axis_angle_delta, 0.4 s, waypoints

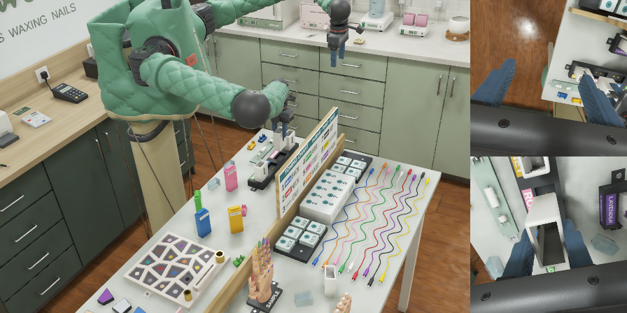R 515 -23 148, 0 -1 -100, 98 -21 0, 32. L 711 200 397, 0 0 -100, -21 -98 0, 75. Base. Camera 1003 -1681 1246, -32 76 -57, 94 33 -9

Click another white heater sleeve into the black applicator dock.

right position: -0.1 0.1 -3.7; rotation: 0.65 -0.76 0.02 0.2; gripper: 0.1
left position: 0.0 0.0 0.0
base: 0.0 0.0 0.0
